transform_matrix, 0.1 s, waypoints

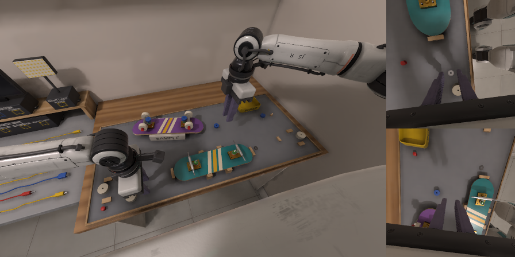R 470 -259 946, 0 0 -100, -100 0 0, 22. L 327 99 844, 0 0 -100, -100 0 0, 34. Base. Camera 142 -21 1348, 59 -17 -79, -28 -96 0
right matrix: 0.001 -1.000 0.000 0.470 -1.000 -0.001 0.004 -0.259 -0.004 0.000 -1.000 0.946; gripper: 0.022
left matrix: 0.002 -1.000 -0.001 0.327 -1.000 -0.002 0.003 0.099 -0.003 0.001 -1.000 0.844; gripper: 0.034
base: 0.000 0.000 0.000

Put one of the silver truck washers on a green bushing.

right matrix: 0.001 -1.000 0.000 0.470 -1.000 -0.001 0.005 -0.259 -0.005 0.000 -1.000 0.947
left matrix: 0.002 -1.000 -0.001 0.327 -1.000 -0.002 0.004 0.100 -0.004 0.001 -1.000 0.825
